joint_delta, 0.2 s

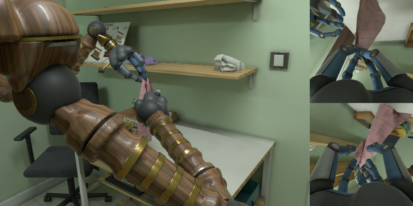R joints 73 55 -101 142 17 -45 -27, 635 -66 293, 78 58 -24, -48 79 38, 51, tips 0 -35 179, 35 0 179, 0 35 179, -35 0 179. L joints 32 61 -46 116 69 -99 -9, 703 47 395, 36 -53 -77, -21 76 -62, 0, tips 0 4 178, 13 0 176, 1 -14 178, -12 1 176. Torso joints 282. Base. Camera -189 -724 617, 76 59 -28, 61 -79 -4

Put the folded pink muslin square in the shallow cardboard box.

R474498521500484484497499t500500500i501500500m500500500r499500500 L495496506498497495546500t500476483i470500479m499533477r529499480 B500500500
